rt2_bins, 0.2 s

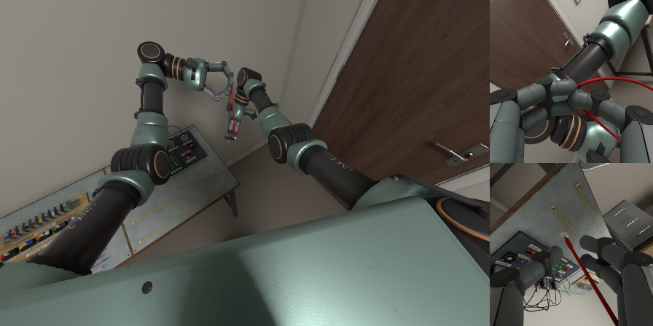R 596 -49 255, -31 45 -84, -92 8 38, 18, tips 0 -18 146, 12 17 146, -12 17 146. L 591 -82 490, -30 -91 -27, -67 41 -62, 0, tips 0 6 130, 12 -3 131, -12 -3 131. Base. Camera 122 -14 812, 49 -11 -86, -22 -98 0

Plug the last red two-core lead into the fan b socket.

0 129 124 127 136 134 118 219 128 128 128 128 128 128 128 128 128 128 128 128 128 128 128 254 128 128 128 128 128 128 128 128 128 128 128 128
